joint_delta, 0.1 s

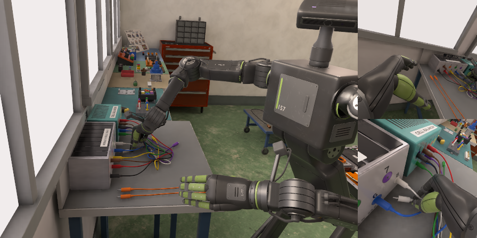R joints 89 47 -120 86 -125 81 -25, 539 -413 17, 30 -4 -95, -14 -99 0, 0, tips 15 40 125, 16 53 126, 6 44 70, -10 40 62, -21 39 56. L joints 32 50 -27 99 102 -42 14, 526 161 191, -2 -85 -53, -96 17 -23, 96, tips 15 12 123, 21 -106 124, 4 -106 125, -13 -107 122, -28 -104 102. Torso joints 455. Base. Camera 872 685 602, -42 -83 -36, -90 42 6

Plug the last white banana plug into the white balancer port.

R487467520473547559565500t501509497i501491497m500500497r500501498l501501499 B500500500
